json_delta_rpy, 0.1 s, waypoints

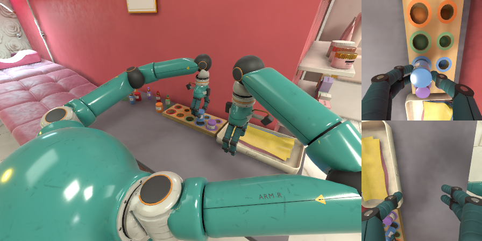R 426 -261 143, 9 -1 -100, -100 0 -9, 79, tips 0 -49 146, 12 47 146, -12 47 147. L 594 -20 85, 0 0 -100, 100 -9 0, 32, tips 0 25 145, 12 -24 146, -12 -24 147. Base. Camera -10 -379 503, 65 52 -55, 61 -79 -2

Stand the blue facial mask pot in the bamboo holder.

{"right": {"position": {"x": 0.0, "y": -0.2, "z": 0.0}, "rotation": {"roll": 0.2, "pitch": -0.5, "yaw": 0.0}, "thumb": {"thumb_x": 0.0, "thumb_y": 0.3, "thumb_z": 0.0}, "index": {"index_x": 0.0, "index_y": 0.3, "index_z": -0.2}, "middle": {"middle_x": 0.0, "middle_y": 0.4, "middle_z": 0.0}}, "left": {"position": {"x": 0.7, "y": -1.7, "z": -13.8}, "rotation": {"roll": -0.1, "pitch": 0.0, "yaw": -0.1}, "grip": 0.14, "thumb": {"thumb_x": 0.0, "thumb_y": -8.9, "thumb_z": -2.7}, "index": {"index_x": 0.0, "index_y": 5.0, "index_z": -1.5}, "middle": {"middle_x": 0.0, "middle_y": 8.1, "middle_z": -1.9}}, "base": {"forward": 0.2, "left": 0.5, "turn_left": 0.0}}
